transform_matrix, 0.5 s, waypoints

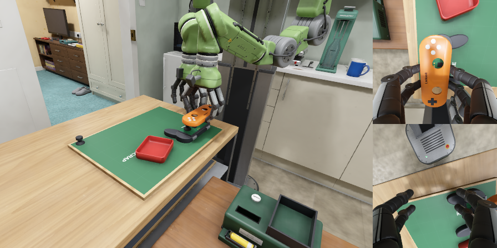R 334 -109 57, 1 0 -100, 38 92 0, 85, tips 18 -50 147, 18 51 147, -18 50 146, -18 -51 147. L 430 -12 80, 0 0 -100, -13 -99 0, 49, tips 18 32 146, 18 -33 146, -18 -33 146, -18 33 146. Base. Camera 970 197 346, -80 -38 -47, -46 89 6
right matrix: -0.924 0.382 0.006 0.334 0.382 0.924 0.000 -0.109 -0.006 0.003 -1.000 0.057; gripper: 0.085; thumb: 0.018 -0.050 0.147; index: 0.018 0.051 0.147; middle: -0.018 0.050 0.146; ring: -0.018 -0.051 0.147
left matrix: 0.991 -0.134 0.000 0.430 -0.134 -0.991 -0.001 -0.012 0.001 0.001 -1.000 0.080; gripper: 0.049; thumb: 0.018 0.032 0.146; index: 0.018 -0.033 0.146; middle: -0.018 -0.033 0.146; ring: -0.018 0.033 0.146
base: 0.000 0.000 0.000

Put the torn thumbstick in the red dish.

right matrix: -0.894 0.381 0.234 0.384 0.368 0.924 -0.099 -0.064 -0.254 -0.003 -0.967 0.086; gripper: 0.051; thumb: 0.018 -0.036 0.147; index: 0.018 0.031 0.147; middle: -0.018 0.029 0.146; ring: -0.018 -0.031 0.147
left matrix: 0.991 -0.134 0.001 0.383 -0.134 -0.991 0.000 0.099 0.001 0.000 -1.000 0.080; gripper: 0.034; thumb: 0.018 0.003 0.136; index: 0.018 0.009 0.129; middle: -0.018 0.009 0.128; ring: -0.018 -0.009 0.129
